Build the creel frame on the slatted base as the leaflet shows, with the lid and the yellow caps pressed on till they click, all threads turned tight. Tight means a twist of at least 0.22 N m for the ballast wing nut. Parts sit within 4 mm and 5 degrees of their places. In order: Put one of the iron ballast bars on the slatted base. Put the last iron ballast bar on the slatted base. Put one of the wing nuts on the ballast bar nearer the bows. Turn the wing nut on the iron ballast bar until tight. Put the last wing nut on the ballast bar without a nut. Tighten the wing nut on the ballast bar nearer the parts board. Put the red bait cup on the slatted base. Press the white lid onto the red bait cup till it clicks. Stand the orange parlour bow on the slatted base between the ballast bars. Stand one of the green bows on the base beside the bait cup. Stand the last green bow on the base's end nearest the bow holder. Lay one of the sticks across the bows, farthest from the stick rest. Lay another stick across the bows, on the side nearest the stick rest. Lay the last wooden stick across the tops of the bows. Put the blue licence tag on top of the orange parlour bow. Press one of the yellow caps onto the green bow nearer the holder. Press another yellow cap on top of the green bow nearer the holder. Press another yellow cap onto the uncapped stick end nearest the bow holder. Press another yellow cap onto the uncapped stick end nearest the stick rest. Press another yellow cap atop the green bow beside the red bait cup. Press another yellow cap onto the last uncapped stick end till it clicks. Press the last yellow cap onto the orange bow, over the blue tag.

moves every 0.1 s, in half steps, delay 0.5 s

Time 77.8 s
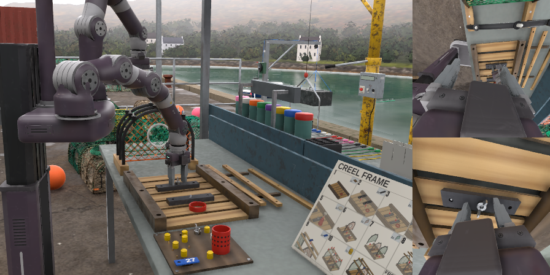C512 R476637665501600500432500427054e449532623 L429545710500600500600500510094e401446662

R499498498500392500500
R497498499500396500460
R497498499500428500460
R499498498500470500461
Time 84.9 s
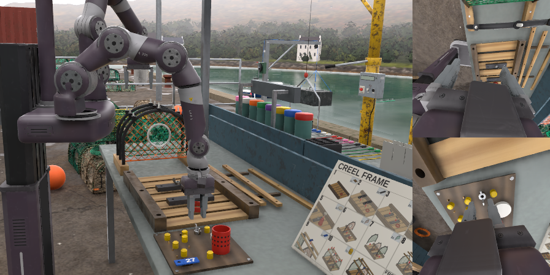C512 R498630561500600500595500532029e477506560 L429545710500600500600500510094e401446662

R499538498
R499522498
R497510499
R498504501499500498471
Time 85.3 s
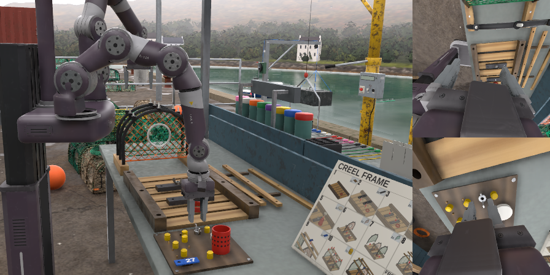C512 R498634561500600500595500533029e478510560 L429545710500600500600500510094e401446662

hold
hold
hold
hold
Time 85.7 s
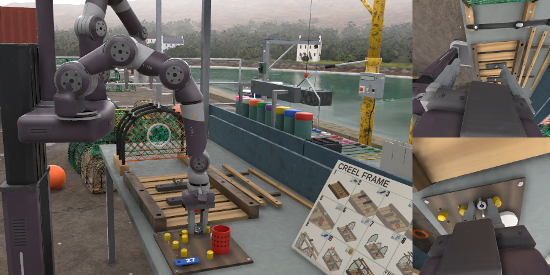C512 R499643560500600500595500533029e479518560 L429545710500600500600500510094e401446662

hold
R497478499
R498458501500498500500
R497444516501490502500
R493440534501478502500
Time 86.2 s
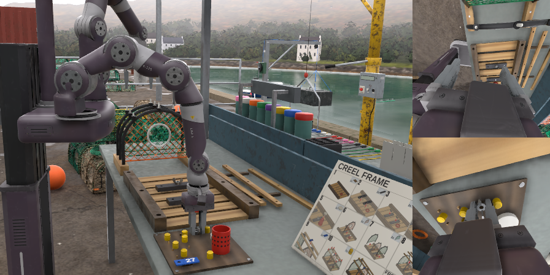C512 R499643561500600500595500533021e479519560 L429545710500600500600500510094e401446662

R492448556500460500500
R491462571500446500500
R490472580501440502500
R488478580501440502500
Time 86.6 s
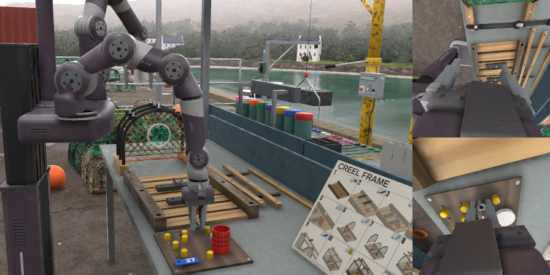C512 R499638561501600500594499534021e479515560 L429545710500600500600500510094e401446662

R488484582502438499500
R489492584502438499500
R487498585503440501500
R487500585503440501500
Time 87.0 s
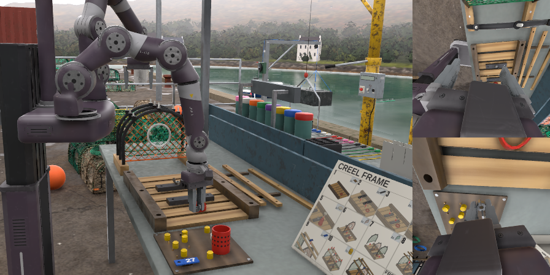C512 R497628574501600500579500562021e476505568 L429545710500600500600500510094e401446662

R489504584502438499500
R489508584502438499500
R489512584503438501500
R490516580503442501500
